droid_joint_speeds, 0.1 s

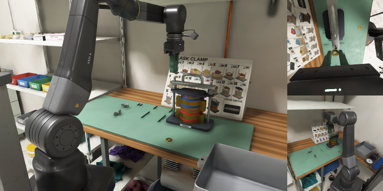R joints 26 32 63 0 85 83, 517 -298 250, 0 0 -100, -95 32 0, 25. Torso joints 482. Base. Camera -401 -358 448, 92 20 -33, 20 -98 -2

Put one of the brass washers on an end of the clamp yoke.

[0.02, 0.02, 0.11, 0.00, -0.13, -0.02, 1.00, 0.000, 0.000, 0.000, 0.00]
